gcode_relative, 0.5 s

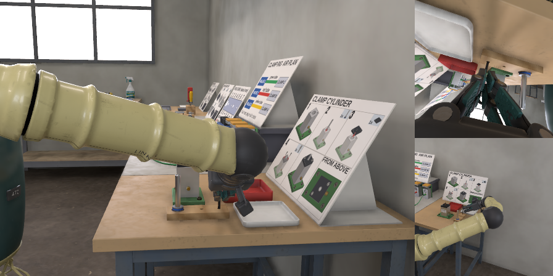R 772 -128 71, -18 84 -52, -98 -21 1, 5. Camera 810 -923 315, -9 98 -16, 100 9 1

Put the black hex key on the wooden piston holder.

G91 G1 X-0.2 Y0.0 Z-9.4 A0.0 B0.0 C0.0 S0.3
